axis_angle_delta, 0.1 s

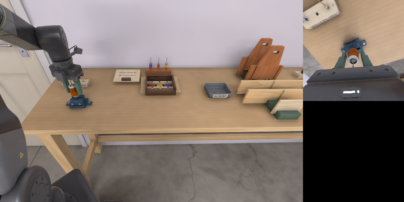R 425 -262 939, 0 0 -100, -85 -52 0, 44. Base. Camera -192 -136 1362, 54 -51 -67, -68 -73 1

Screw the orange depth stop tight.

position: 0.0 0.0 0.0; rotation: -0.01 -0.02 1.00 19.5; gripper: 2.2
base: 0.0 0.0 0.0
